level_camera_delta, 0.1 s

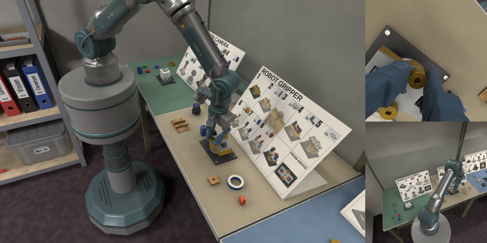R 107 632 676, -11 99 9, -72 -14 68, 20. Base. Camera 706, 0 63 77, 100 0 0

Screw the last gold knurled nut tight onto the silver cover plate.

R505499503500561499495 B500500500
